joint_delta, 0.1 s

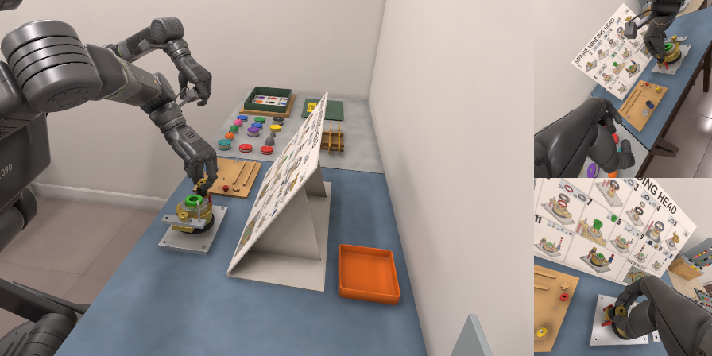R joints 130 -1 -114 96 88 -83 124, 486 39 93, 0 1 -100, 86 -51 -1, 11, tips 14 33 123, 24 58 125, 6 60 125, -10 43 56, -22 42 51. L joints 87 84 -52 115 102 -77 -3, 425 343 173, 1 0 -100, -81 58 0, 18, tips 16 -23 107, 17 -70 108, 6 -44 74, -10 -40 66, -22 -39 59. Torso joints 191. Base. Camera 619 -703 533, 2 87 -50, 100 -1 3

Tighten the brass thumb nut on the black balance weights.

R414462573388519315635489t502510497i498493498m500493497r500499500l501499501 L504500498500501499500501t500500500i500500500m500500500r500500500l500500500 B500500500
